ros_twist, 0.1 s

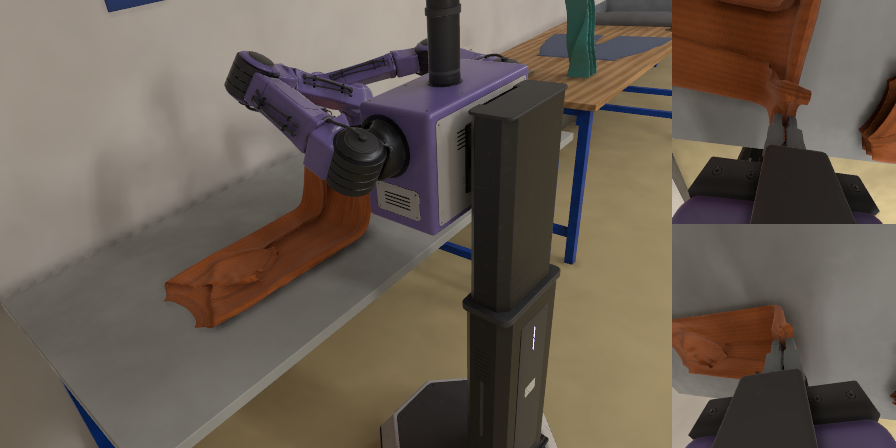R 567 -53 953, 0 24 -97, 0 -97 -24, 7. L 360 -51 954, 0 -1 -100, 0 -100 1, 8. Base. Camera -564 836 1557, 67 -55 -50, -69 -71 -13

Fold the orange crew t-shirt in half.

right_twist: {linear: {x: 0.003, y: 0.077, z: 0.095}, angular: {x: 0.22, y: 0.08, z: 0.00}}
right_gripper: {position: 0.006}
left_twist: {linear: {x: -0.001, y: 0.083, z: 0.087}, angular: {x: 0.00, y: 0.00, z: 0.00}}
left_gripper: {position: 0.006}
cmd_vel: {linear: {x: 0.000, y: 0.000}, angular: {z: 0.00}}
